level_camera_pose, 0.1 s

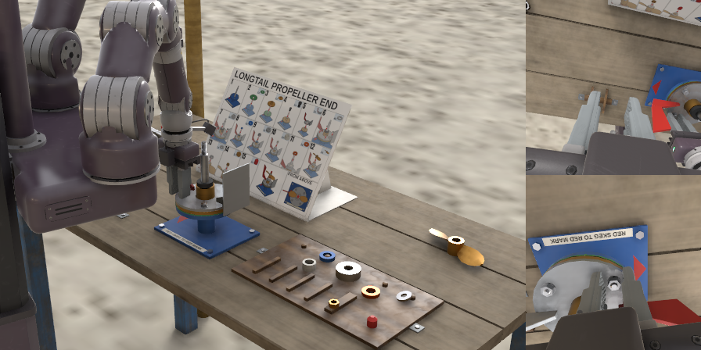R -193 839 1730, 0 100 1, -76 -1 65, 22. L -243 638 1974, 0 100 0, 71 0 -71, 30. Base. Camera 945, 0 42 91, 100 0 0
R452710683500600501424499565022 L439659743500600500571500429030 B500500500

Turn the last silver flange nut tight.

R452710683500600501430499571000
